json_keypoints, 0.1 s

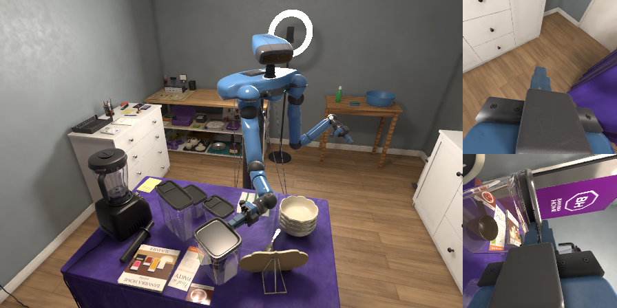R 597 -734 211, 4 -100 -5, 0 -5 100, 11. L 424 446 154, 87 -11 -48, -13 -99 0, 0. Base. Camera 1244 -1192 1017, -70 50 -50, 59 80 -2
{"right": {"points": [592.7, -614.4, 217.5, 597.4, -733.3, 195.5, 597.5, -735.0, 226.5]}, "left": {"points": [319.5, 459.3, 211.0, 422.7, 435.9, 153.6, 425.3, 455.7, 153.6]}, "base": [0.0, 0.0, 0.000]}

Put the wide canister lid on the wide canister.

{"right": {"points": [592.5, -613.8, 216.7, 597.2, -732.5, 191.2, 597.3, -734.5, 229.2]}, "left": {"points": [319.6, 459.2, 210.9, 422.8, 435.8, 153.5, 425.4, 455.7, 153.5]}, "base": [-0.1, 0.0, 0.000]}
